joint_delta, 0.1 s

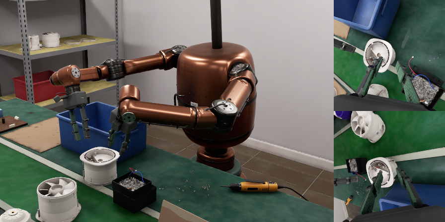R joints 84 30 -50 42 -88 84 2, 762 -18 180, 2 44 -90, 40 -83 -39, 48. L joints 72 52 -47 68 -82 87 -128, 685 161 180, -1 -43 -90, -42 82 -39, 48. Torso joints 286. Camera 1335 1463 857, -53 -78 -34, -83 56 3

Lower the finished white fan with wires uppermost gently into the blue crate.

R486489495499496484494500 L487487493503489478507500
